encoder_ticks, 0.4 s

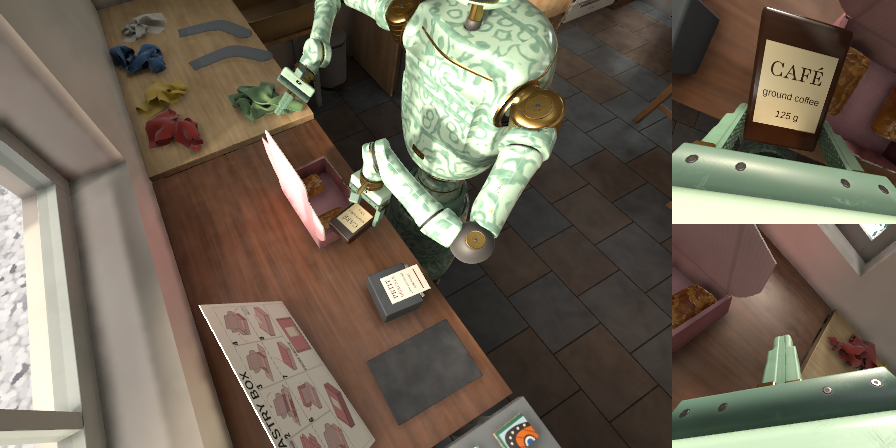R joints 71 86 -79 137 41 -53 30, 486 -315 211, 81 15 -57, 55 -55 63, 0. L joints 72 31 -75 119 105 -127 138, 426 104 124, 17 3 -99, 20 -98 0, 85. Torso joints 304. Base. Camera 737 533 950, -23 -45 -86, -86 50 -4
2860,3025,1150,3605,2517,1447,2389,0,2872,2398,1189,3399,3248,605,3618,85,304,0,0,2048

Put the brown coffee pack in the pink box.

2859,3026,1150,3605,2516,1449,2389,0,2866,2215,1187,3251,3202,601,3517,72,304,0,0,2048
